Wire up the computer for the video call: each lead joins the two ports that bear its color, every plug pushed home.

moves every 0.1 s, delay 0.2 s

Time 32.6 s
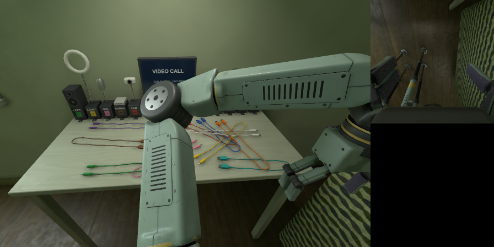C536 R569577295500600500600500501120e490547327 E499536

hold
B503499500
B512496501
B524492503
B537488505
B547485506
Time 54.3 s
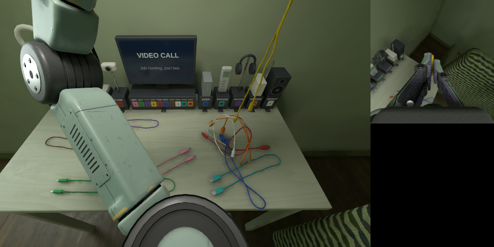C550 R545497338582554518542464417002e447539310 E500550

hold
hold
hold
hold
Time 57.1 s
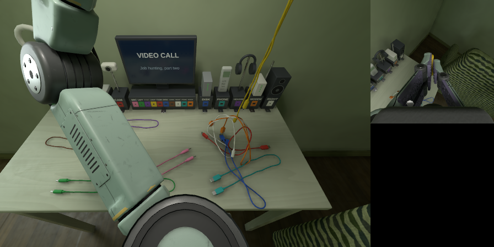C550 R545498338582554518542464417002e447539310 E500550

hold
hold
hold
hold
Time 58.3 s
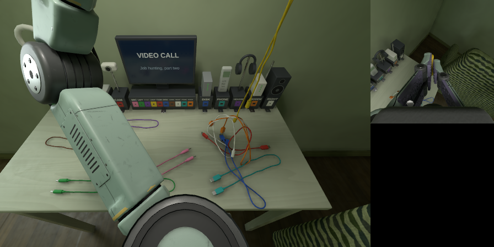C550 R545498338582554518542464417002e447539310 E500550

hold
hold
hold
hold
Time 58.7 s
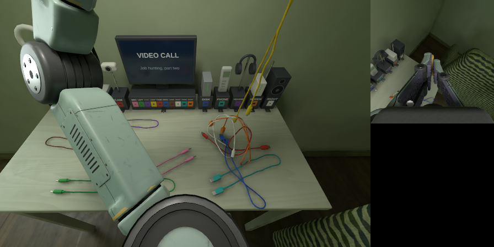C550 R545498338582554518542464417002e447539310 E500550

hold
hold
hold
hold
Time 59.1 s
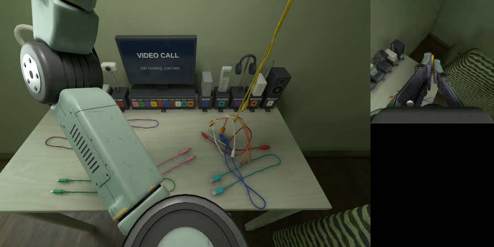C550 R545498338582554518542464417002e447539310 E500550

hold
hold
hold
hold
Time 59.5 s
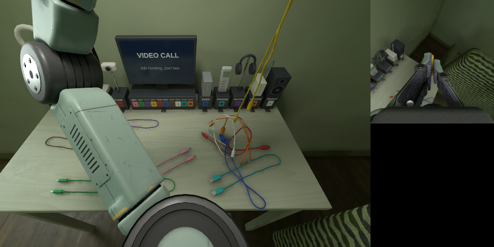C550 R545497338582554518542464417002e447539310 E500550

hold
hold
hold
hold
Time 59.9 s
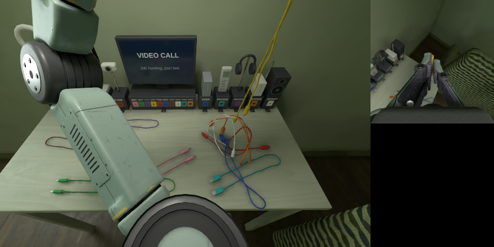C550 R545498338582554518542464417002e447539310 E500550

hold
hold
hold
hold
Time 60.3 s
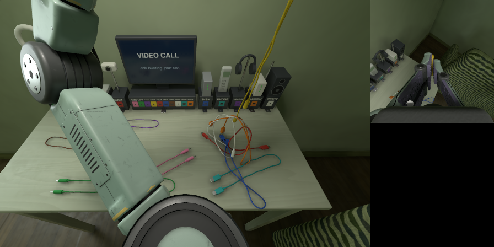C550 R545498338582554518542464417002e447539310 E500550

hold
hold
R500492500509506499500
R500483500517510498500
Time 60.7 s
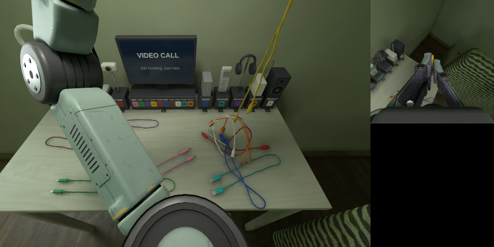C550 R545498338582554518542464417002e447539310 E500550

R499470500515507492500
R499458499509502485500e502500502
R499451499505500482500e502498501
R499452499504500482500e503498502
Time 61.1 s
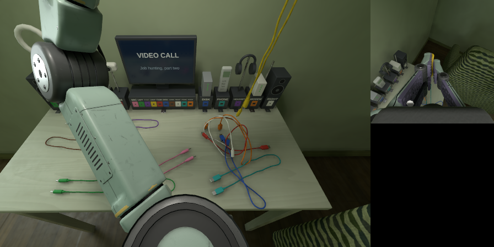C550 R544490338586547519532477408002e449540312 E500550

R500463500503500485500e503500502
R500479501502500491500
R500490500501500495500
R500496500
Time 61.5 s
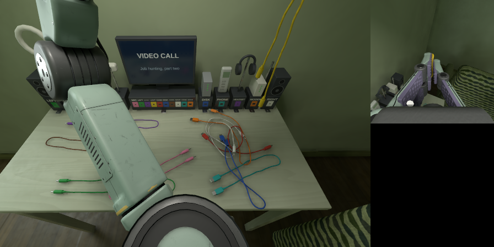C550 R544472338595524521526476407002e451539313 E500550

hold
hold
hold
hold
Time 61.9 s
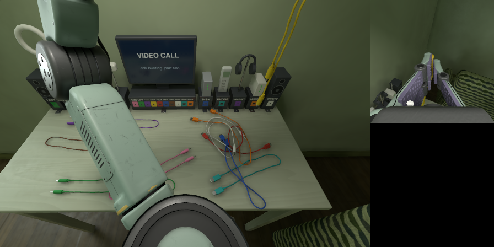C550 R544469338596520521525476406002e451540313 E500550

hold
hold
hold
hold
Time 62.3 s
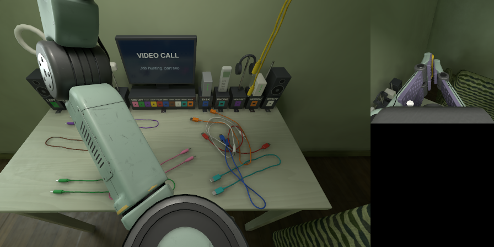C550 R544469338596520521525476406002e451540313 E500550

hold
hold
hold
hold
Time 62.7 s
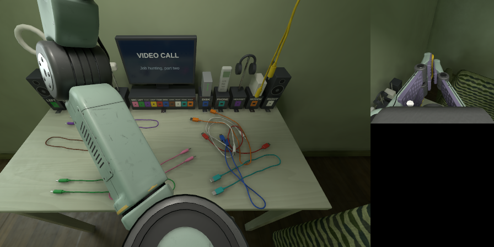C550 R544469338596520521525476406002e451540313 E500550

hold
hold
hold
hold
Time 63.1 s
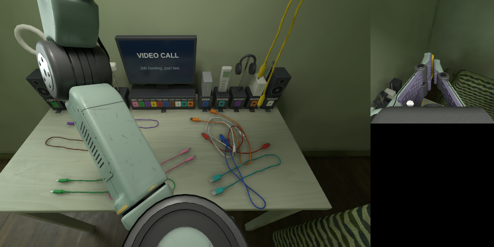C550 R544469338596520521525476406002e451540313 E500550

hold
hold
hold
hold
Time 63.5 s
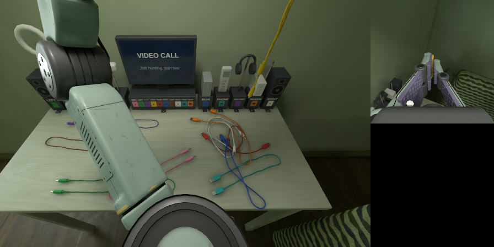C550 R544469338596520521525476406002e451540313 E500550

hold
hold
hold
hold
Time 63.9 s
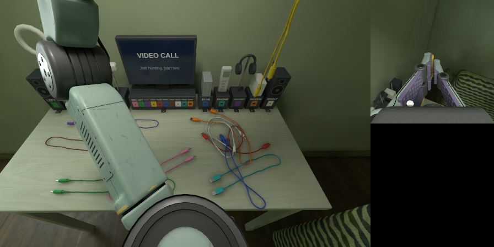C550 R544469338596520521525476406002e451540313 E500550

hold
hold
hold
hold
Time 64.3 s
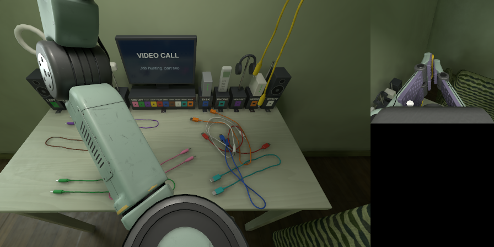C550 R544469338596520521525476406002e451540313 E500550

hold
hold
hold
hold
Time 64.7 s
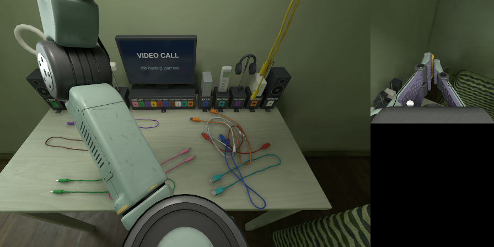C550 R544469338596520521525476406002e451540313 E500550

hold
hold
hold
hold
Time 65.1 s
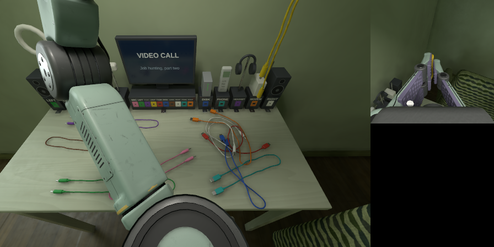C550 R544469338596520521525476406002e451540313 E500550

hold
hold
hold
hold
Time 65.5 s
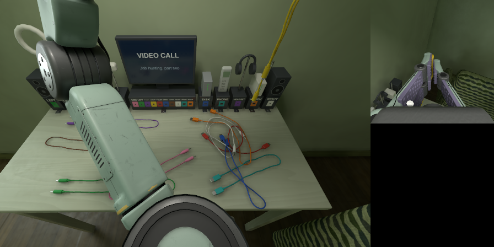C550 R544469338596520521525476406002e451540313 E500550

hold
hold
hold
hold
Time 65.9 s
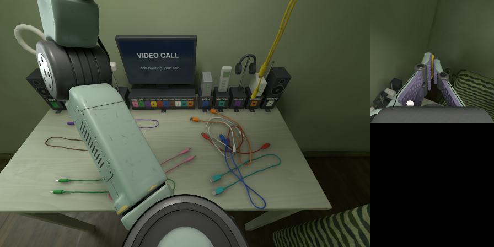C550 R544469338596520521525476406002e451540313 E500550

hold
hold
hold
hold
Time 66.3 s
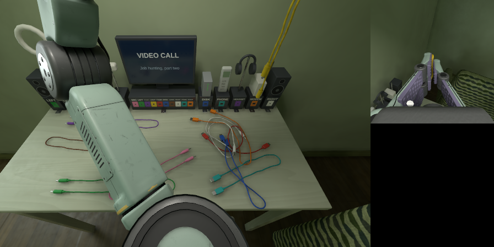C550 R544469338596520521525476406002e451540313 E500550

hold
hold
hold
hold
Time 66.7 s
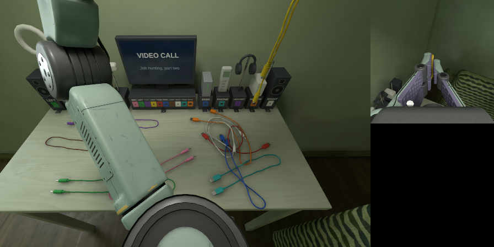C550 R544469338596520521525476406002e451540313 E500550

hold
hold
hold
hold
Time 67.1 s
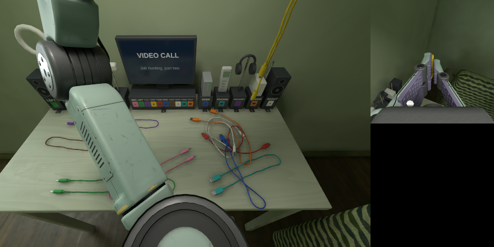C550 R544469338596520521525476406002e451540313 E500550

hold
hold
hold
hold
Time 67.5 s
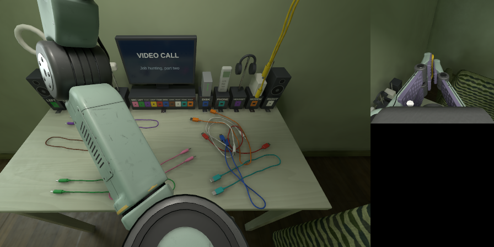C550 R544469338596520521525476406002e451540313 E500550

hold
hold
hold
hold
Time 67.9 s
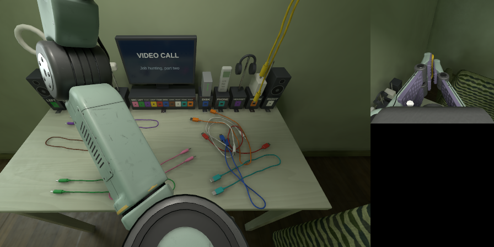C550 R544469338596520521525476406002e451540313 E500550

hold
hold
hold
hold
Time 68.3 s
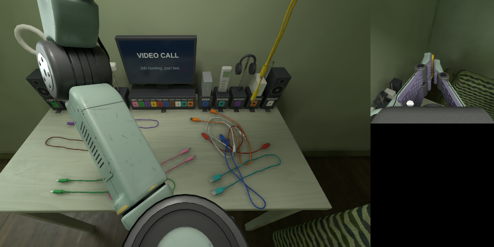C550 R544469338596520521525476406002e451540313 E500550

hold
R490503498498498501500
R480505497496497501500
R473506497496495502500
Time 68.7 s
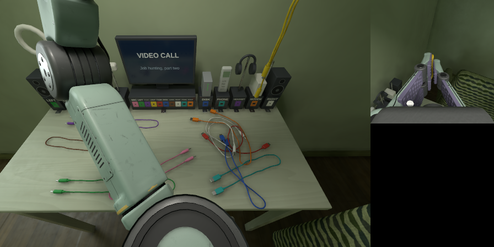C550 R544469338596520521525476406002e451540313 E500550

R472508496497494503500
R468509495497491503500e476502480
R462511494497489503500e473503475
R455512493497487504500e471504471
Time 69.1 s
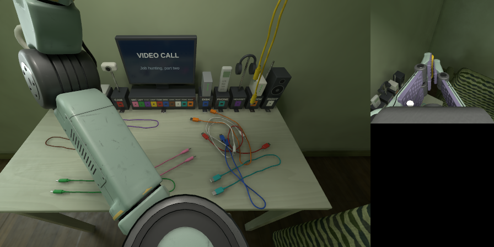C550 R534472337594524526533472410002e445541309 E500550

R449514493497485505500e471504467
R443515492497482506500e470504461
R438517491497480507500e471505457
R431519490497478508500e472505452
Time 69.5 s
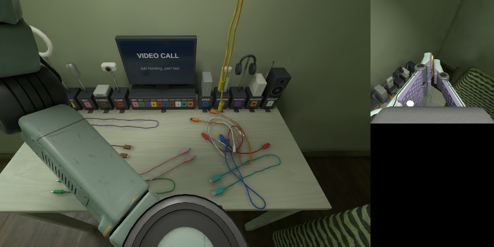C550 R515477334586530542550470419002e432543297 E500550

R425521490496475508500e474506447
R422522489494474508500e479506448
R418523489493473507500e483507449
R415524490492473506500e487508451
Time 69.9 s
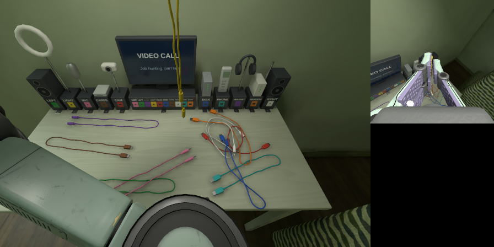C550 R487485330564540565576473441002e420546277 E500550

R413525490491472504500e490507449
R414524491491472503500e496498434
R415524491491472503500e502493432
R419523491491473503500e505494452
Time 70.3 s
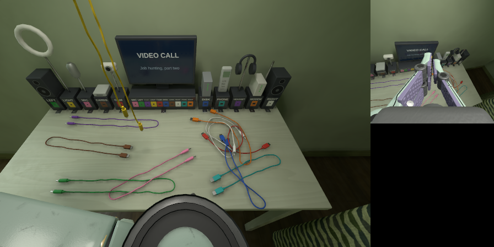C550 R451495325532551580594475478002e414550256 E500550

R422522493491474503500e508491461
R427521495492476502500e509489469
R433518494493478501500e507491481
R440517496494481500500e504494493
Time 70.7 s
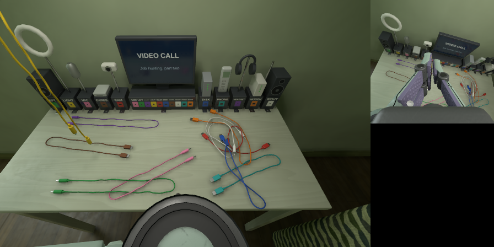C550 R417505321499563578596479518002e416548233 E500550

R446515498495483499500e503494498
R453513498495484499500
R460511498496487499500
R466509499497489499500
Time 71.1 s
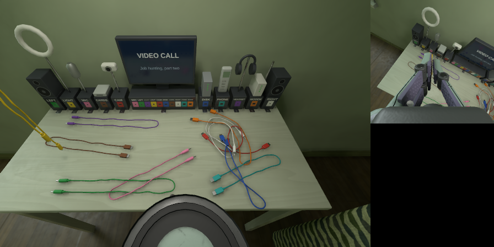C550 R390513319479570568587481546002e418545228 E500550

R470509500497490499500
R476514500496492498500
R486520500495494496500e500499502
R503530501492497492500
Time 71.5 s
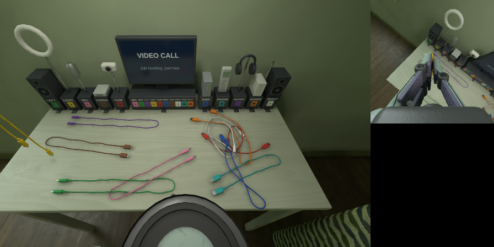C550 R375517318469574560577482561002e418543230 E500550

R521538501490500490500
R535542502489501489500e497509497
R542543502488502488500e501502491
R545542502487502488500e503497491
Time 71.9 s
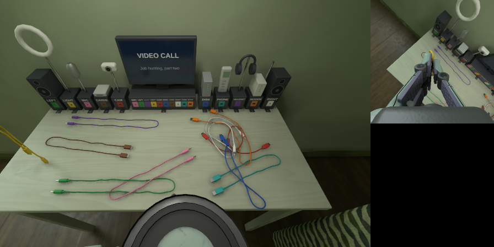C550 R376529318474583550572482567002e417545231 E500550

R547543502487502489500e504495491
R547543502487501490500e502499495
R547542502487501491500e498504502
R548543503487501493500e496506507
